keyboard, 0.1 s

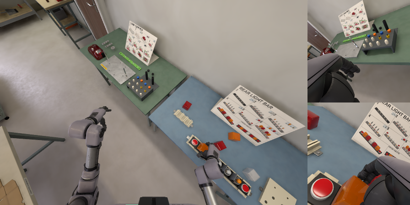R 371 820 -1, -3 100 9, 71 -4 71, 50, tips 15 14 124, 23 79 126, 5 80 125, -12 43 56, -28 40 51. L -309 661 181, 0 100 0, 0 0 -100, 96, tips 15 12 123, 26 -105 124, 5 -106 125, -16 -106 122, -40 -102 103. Base. Head 0 66. Camera 892, 0 91 41, 100 0 0

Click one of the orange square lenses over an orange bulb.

R> a1 f2 w1 l1 x15
